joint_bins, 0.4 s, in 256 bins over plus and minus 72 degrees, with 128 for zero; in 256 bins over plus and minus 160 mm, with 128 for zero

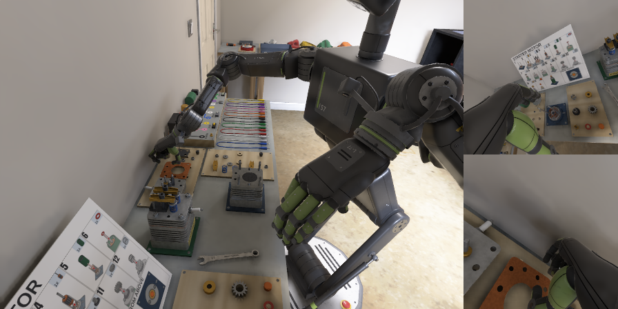R joints 80 47 -108 89 39 -58 91, 573 -302 26, 2 -1 -100, 91 -42 2, 27, tips 16 17 107, 16 76 108, 6 44 74, -10 41 66, -22 39 59. L joints 54 71 -16 123 76 -102 37, 405 344 339, 0 0 -100, -100 0 0, 96, tips 15 12 123, 21 -106 124, 4 -106 125, -13 -107 122, -28 -104 102. Torso joints 445. Base. Camera 629 574 652, -29 -77 -56, -94 34 2

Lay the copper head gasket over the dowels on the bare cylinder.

125 126 128 126 124 128 131 74 128 128 128 128 128 128 128 128 128 128 128 128 128 128 128 128 128 128 128 128 128 128 255 128 128 128 128 128 128 128 128 128 128 128 128 128 128 128 128 128 128 128
